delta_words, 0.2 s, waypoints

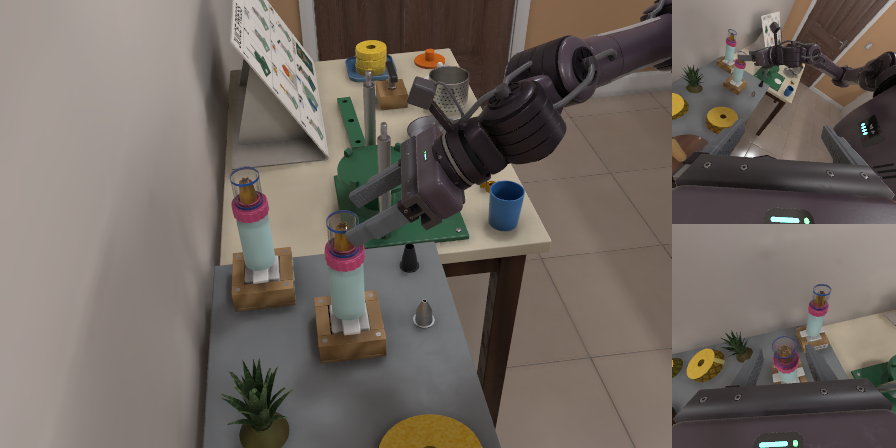R -1 482 579, -81 58 5, 7 1 100, 60. L 246 316 242, -9 50 86, 86 -40 32, 110. Camera 1497, -4 65 76, 100 6 0

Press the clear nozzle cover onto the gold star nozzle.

R right 30 up 30 tipleft 1 L right 1 tipaway 0
